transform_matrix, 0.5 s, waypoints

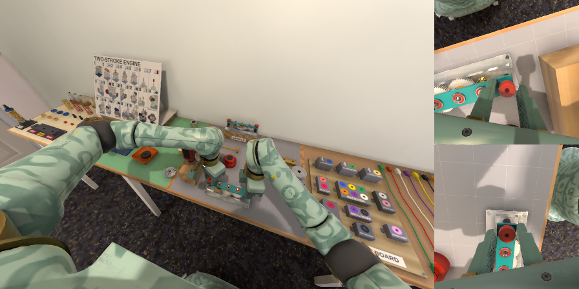R 436 6 63, -1 1 -100, -96 -28 1, 30. L 436 157 63, 0 1 -100, 49 87 1, 30. Base. Head 20 45. Camera 157 28 560, 66 24 -71, 34 -94 0
right matrix: 0.280 -0.960 -0.011 0.436 -0.960 -0.280 0.009 0.006 -0.012 0.008 -1.000 0.063; gripper: 0.030
left matrix: -0.871 0.492 0.000 0.436 0.492 0.871 0.006 0.157 0.003 0.005 -1.000 0.063; gripper: 0.030
base: 0.000 0.000 0.000
head: 0.349 0.785

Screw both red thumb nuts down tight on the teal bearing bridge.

right matrix: 0.978 -0.208 -0.011 0.435 -0.208 -0.978 0.011 0.005 -0.013 -0.008 -1.000 0.062; gripper: 0.000
left matrix: -0.846 -0.533 0.003 0.435 -0.533 0.846 0.003 0.157 -0.004 0.001 -1.000 0.063; gripper: 0.000
